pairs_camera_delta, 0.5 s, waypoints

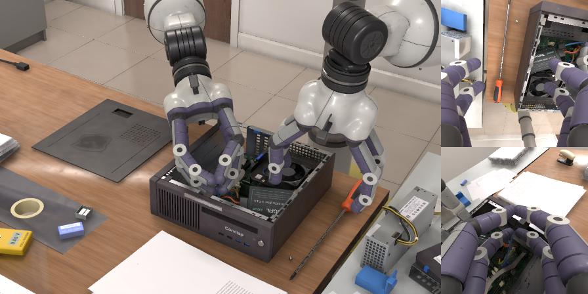R -11 68 1387, 21 88 -43, -98 21 -4, 0, tips 29 -9 235, 29 10 236, -29 13 236, -29 -13 237. L 203 68 1366, -8 78 62, -91 -31 27, 146, tips 30 86 235, 29 -86 234, -29 -86 235, -29 86 234. Camera 930, 2 -84 -55

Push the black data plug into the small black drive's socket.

R: position x=+0 y=+2 z=+1 rotation rx=+1.3 ry=+0.0 rz=+3.5 thumb thumb_x=+0 thumb_y=+17 thumb_z=-8 index index_x=+0 index_y=-26 index_z=-13 middle middle_x=+0 middle_y=-28 middle_z=-13 ring ring_x=+0 ring_y=+29 ring_z=-14 | L: position x=+0 y=+0 z=+0 rotation rx=-0.2 ry=+0.0 rz=+0.0 grip=+1 thumb thumb_x=+0 thumb_y=+0 thumb_z=+0 index index_x=+0 index_y=+0 index_z=+0 middle middle_x=+0 middle_y=+0 middle_z=+0 ring ring_x=+0 ring_y=+0 ring_z=+0
